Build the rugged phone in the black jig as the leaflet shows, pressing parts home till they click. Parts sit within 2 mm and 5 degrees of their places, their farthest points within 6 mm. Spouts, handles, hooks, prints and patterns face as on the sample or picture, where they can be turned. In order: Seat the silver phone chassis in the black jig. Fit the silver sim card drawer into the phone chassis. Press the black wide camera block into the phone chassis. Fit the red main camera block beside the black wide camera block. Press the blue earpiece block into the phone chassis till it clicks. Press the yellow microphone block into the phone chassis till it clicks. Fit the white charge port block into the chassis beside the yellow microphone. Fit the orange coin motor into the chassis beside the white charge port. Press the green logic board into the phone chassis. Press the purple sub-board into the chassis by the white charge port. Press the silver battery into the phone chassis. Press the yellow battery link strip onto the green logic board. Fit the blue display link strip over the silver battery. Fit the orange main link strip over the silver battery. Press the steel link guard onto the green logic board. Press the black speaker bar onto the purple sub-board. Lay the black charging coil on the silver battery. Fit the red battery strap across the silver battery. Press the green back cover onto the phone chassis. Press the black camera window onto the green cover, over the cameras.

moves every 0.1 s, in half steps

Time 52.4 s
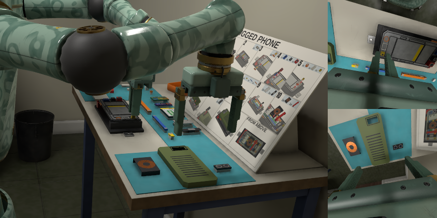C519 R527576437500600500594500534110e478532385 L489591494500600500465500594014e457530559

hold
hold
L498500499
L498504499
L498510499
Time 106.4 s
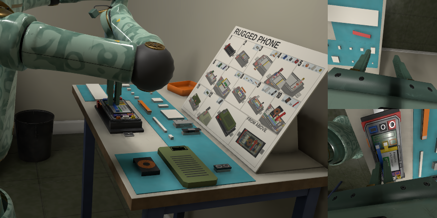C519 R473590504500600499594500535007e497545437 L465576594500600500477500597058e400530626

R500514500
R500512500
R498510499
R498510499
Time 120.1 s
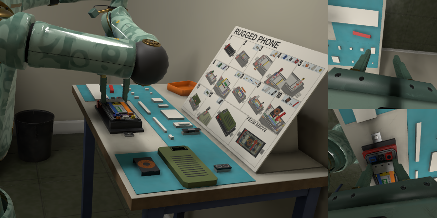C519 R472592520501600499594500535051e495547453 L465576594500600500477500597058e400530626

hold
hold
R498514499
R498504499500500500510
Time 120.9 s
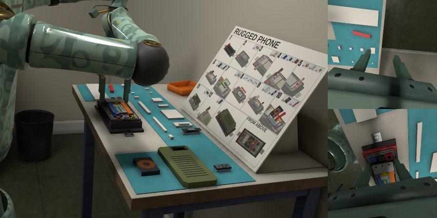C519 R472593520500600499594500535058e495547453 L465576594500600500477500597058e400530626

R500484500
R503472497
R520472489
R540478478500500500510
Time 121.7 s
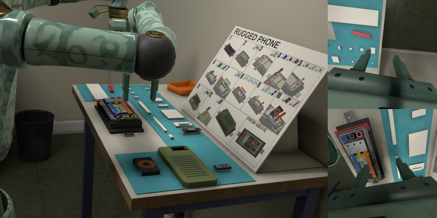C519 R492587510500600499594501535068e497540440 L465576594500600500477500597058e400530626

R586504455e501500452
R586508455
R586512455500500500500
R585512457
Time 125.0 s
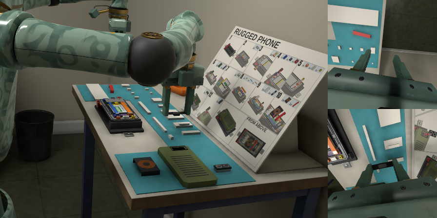C519 R513588494500600500594500535051e497538424 L465576594500600500477500597058e400530626

R406482504
R406492504
R406498504
R408504505
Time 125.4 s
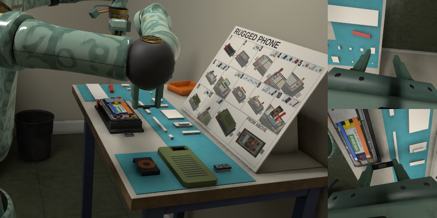C519 R493586495501600500594500535051e496540423 L465576594500600500477500597058e400530626

R414510506
R437514503
R462514501
R482508501
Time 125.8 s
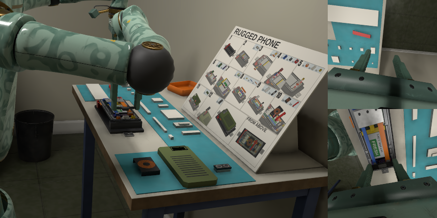C519 R482589495500600499594500535051e496543425 L465576594500600500477500597058e400530626

hold
hold
hold
R500508500
R500514500501500498500
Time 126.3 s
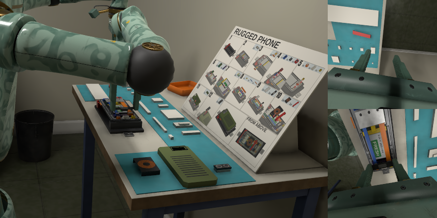C519 R481589495500600499594500535051e496543425 L465576594500600500477500597058e400530626

R500514500
R498512499
R498512499
R500512500
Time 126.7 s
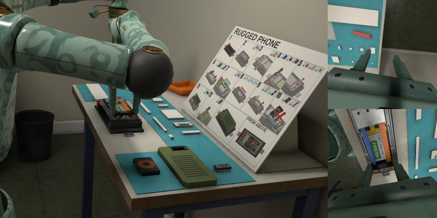C519 R481592495501600500594499535051e496545425 L465576594500600500477500597058e400530626

R500516500
R500520500
R500524500
R500528500
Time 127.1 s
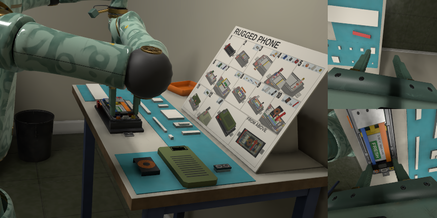C519 R481592495501600500594499535051e496545425 L464576594500600500477500597058e400530626

R500528500
hold
hold
R499514497e498516499
R498504499500500500510
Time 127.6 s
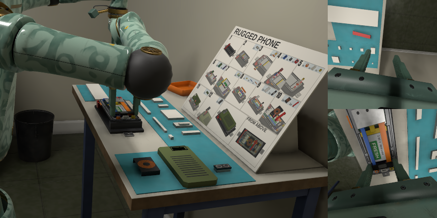C519 R481592495501600500594499535051e496546425 L464576594500600500477500597058e400530626

R498502499500500500507
hold
hold
R500496500
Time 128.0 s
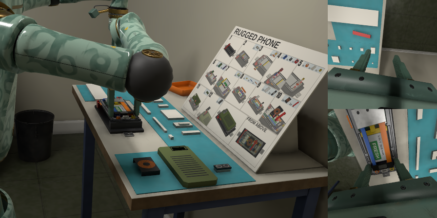C519 R481593495501600500594499535058e496546425 L465576594500600500477500597058e400530626

R500486500
R502474496500502500500
R505472478500518500500
R513476455500536500521
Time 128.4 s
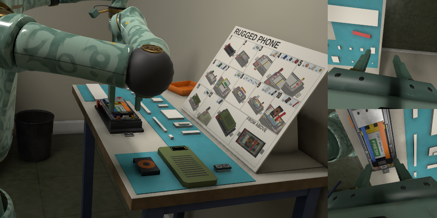C519 R482589495501600500594499533058e496544423 L465576594500600500477500597058e400530626

R519486432500550500500
R525494415499560502500
R527500409499566502500
R527502409500568500500
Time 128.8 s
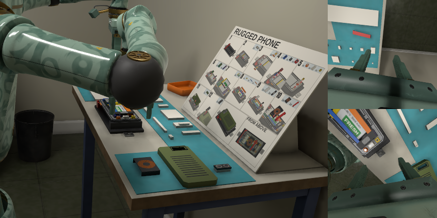C519 R487587477500600500599500487079e491544406 L465576594500600500477500597058e400530626

R527506409500566500500
R525510408498566499500
R527512409497566501500
R526514411500566500500
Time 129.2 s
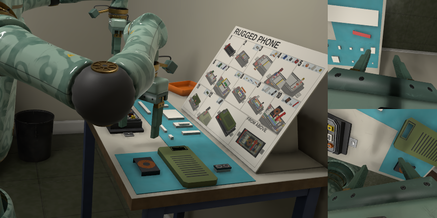C519 R493589457500600499580500441079e480545388 L465576594500600500477500597058e400530626

R525520413500566500500
R522522420500564500500
R516520444500556500500
R508516466498544499500
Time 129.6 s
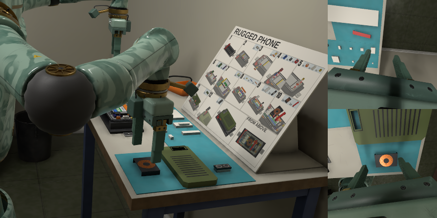C519 R498593441499600500545501410079e468544376 L465576594500600500477500597058e400530626

R505510485498524499500
hold
hold
hold
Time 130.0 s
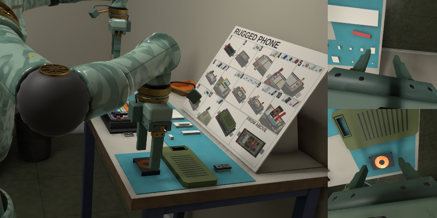C519 R499595439500600500535500406079e467545375 L465576594500600500477500597058e400530626

R497510501
R497520501
R497522501
R499518502
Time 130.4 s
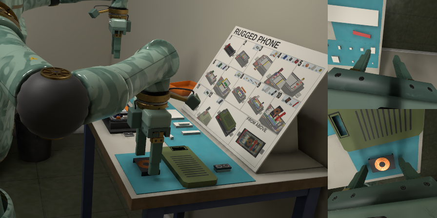C519 R499598440500600500535500406079e467546375 L465576594500600500477500597058e400530626

R498512499
R498506499
R500502500
R500500500500500500460
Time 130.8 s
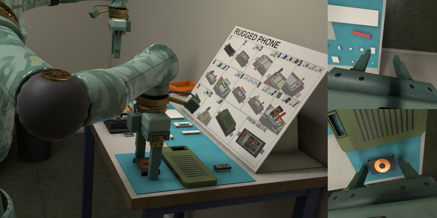C519 R499600440500600500535500406079e466546375 L465576594500600500477500597058e400530626

R500500500500500500460
R498500499500500500460
R498500499500500500490
R498498499500500500490
R500490500500500500490
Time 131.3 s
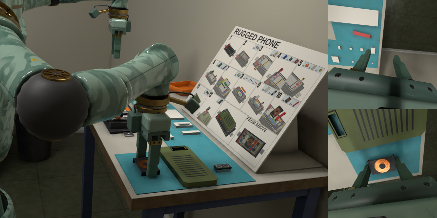C519 R499600439500600500535500406062e466546375 L465576594500600500477500597058e400530626

R498480504500502500500
R494468519500514500500
R486458536500530500500
R480456561500544500500
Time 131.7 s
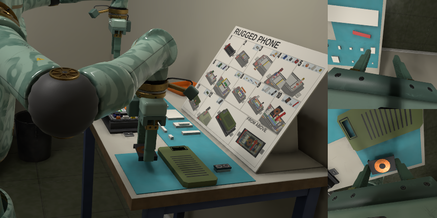C519 R497592445500600500520500402062e469546377 L465576594500600500477500597058e400530626

R474460585500552500500
R469468596500556500500
R468476597502558501500
R467482599502558501500e559514594
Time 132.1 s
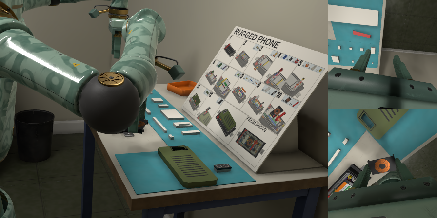C519 R490586465500600500478500403062e483550393 L465576594500600500477500597058e400530626

R467486599501558503500e554498596
R467490599502558501500e547488597
R467496599502558501500e539488600
R467500599502558501500e529494602
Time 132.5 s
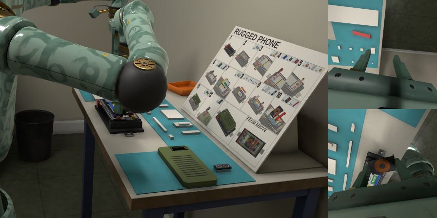C519 R484585484500600499443499418062e494548415 L465576594500600500477500597058e400530626

R468504597502556501500e520500603
R470512594502556501500e511504599
R472518588502556501500e504508589
R481520564502550501500e499508561
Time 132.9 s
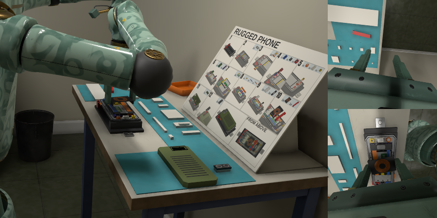C519 R477587506499600499412499453062e497549437 L465576594500600500477500597058e400530626

R489520535502538501500
R494512513503522499500
R497504503
hold
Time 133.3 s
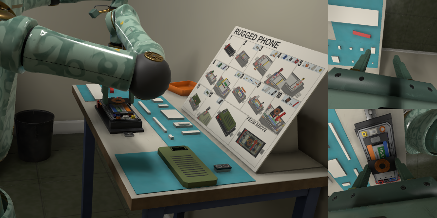C519 R476589509500600501406500465062e496551441 L465576594500600500477500597058e400530626

hold
R501500498
hold
R501500498
R501500498
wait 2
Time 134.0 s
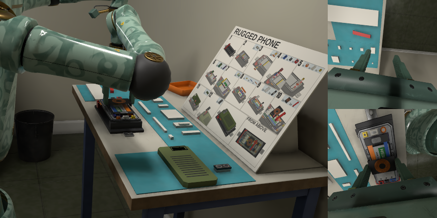C519 R477590509500600501406500465062e496551441 L465576594500600500477500597058e400530626

R498506499
R498512499498500499500
R498514499
R500510500
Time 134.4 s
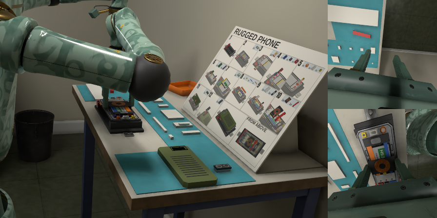C519 R476592509500600500406500465062e496552441 L465576594500600500477500597058e400530626

R500510500
R500512500
R500516500
R500522500
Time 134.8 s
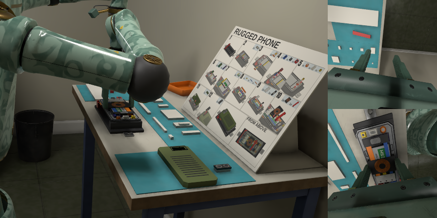C519 R476593509500600500406500465062e496552441 L465576594500600500477500597058e400530626

R501524498
R501530498
hold
hold
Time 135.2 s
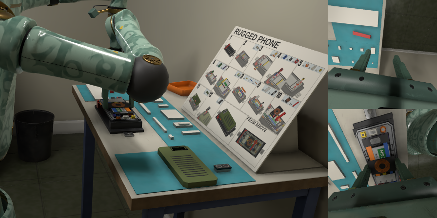C519 R476593509500600500406500465062e496552441 L464576594500600500477500597058e400530626

R501516498
R501506498500500500510
R500502500500500500507
R498500499
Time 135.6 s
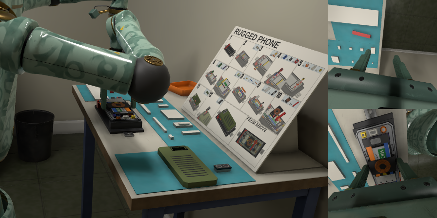C519 R477593509500600500406500465069e496552441 L465576594500600500477500597058e400530626

hold
R498498499 L499500497500500500521
R498486499 L499504487
R502472496 L500512471
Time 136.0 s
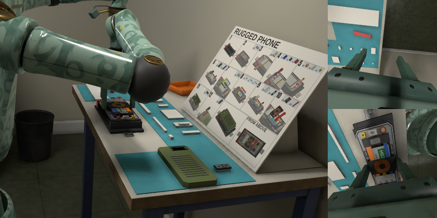C519 R476592509500600500406500465069e496552441 L465577593500600500477500597079e401530626

R513466480 L500530450500502500500
R529468458 L499552432
R545470437 L499566428e535536489
R556472422 L498568436500502500500
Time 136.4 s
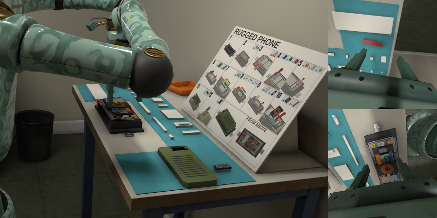C519 R482585501500600500406500465069e497547432 L465587580500600500478500598079e407534624

R559474415 L499552454
R560478413 L499534473
R562482414 L499516488
R562484414
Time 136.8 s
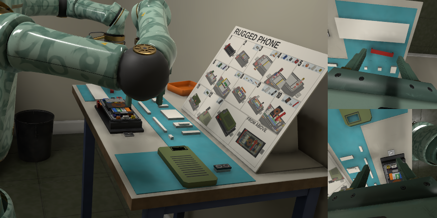C519 R494581485500600500406500465069e493542412 L465595574500600500479500598079e411539622

R561486411
R561486411 L500498500
R561488411
R562490414
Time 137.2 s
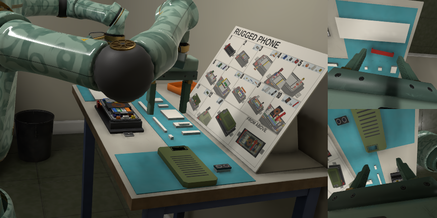C519 R509578464499600501406500465069e486538397 L465595573500600500479500598079e411539622

R561492416
R555494419
R542496440
R525498463
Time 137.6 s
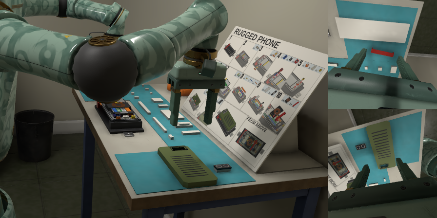C519 R521576447499600501406500465069e481536389 L465595573500600500479500598079e411539622

R512498483
hold
hold
hold
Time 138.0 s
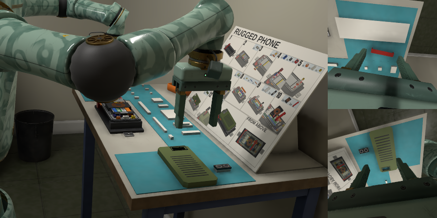C519 R523576445500600500406500465069e481536388 L465595573500600500479500598079e411539622

hold
R497500501
R497500503
hold
hold
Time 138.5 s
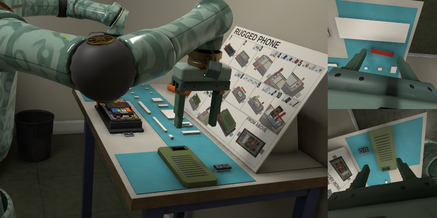C519 R522576446500600500406500465069e481536388 L465595573500600500479500598079e411539622

R498498499
hold
L498502499
L498510499
L497518501
L499520502
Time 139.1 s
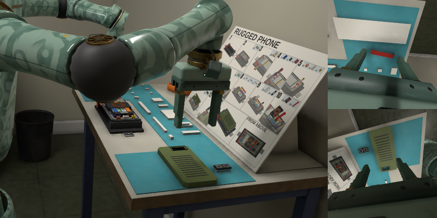C519 R522576446500600500406500465069e481536388 L465597573500600500479500598079e411540622

L500518500
L499512497
L500508500
hold
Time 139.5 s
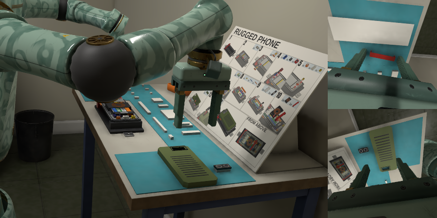C519 R522576446500600500406500465069e481536388 L465601573500600500479500598079e411542622

L498500499500500500460
L498498499500500500460
L498498499500500500460
L500498500501500498490
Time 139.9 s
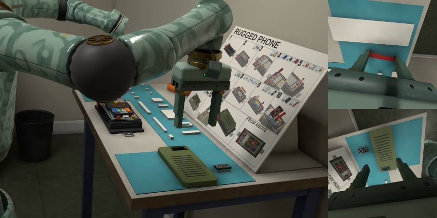C519 R522576446500600500406500465069e481536388 L465601573500600500479500598062e411542622

L500498500501500498490
L498490499500500500490
L499480497500502500500
L502466486500514500500
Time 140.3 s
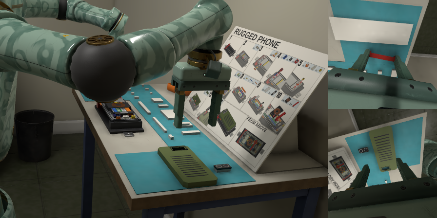C519 R522576446500600500406500465069e481536388 L465599573500600500480500598062e411541622

L506454466500528500500
L512448438500540500500
L516452415500548500500
L519464403500552500500
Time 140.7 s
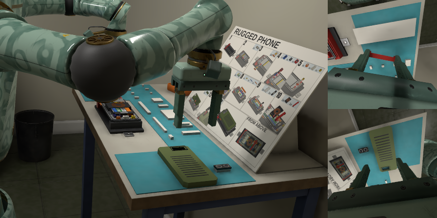C519 R522576446500600500406500465069e481536388 L468588561500600500508500600062e421535617

L519474397499552502500
L522480396500550500500e578498432
L520484395498550499500e572506427
L520492395498552499500e565510422
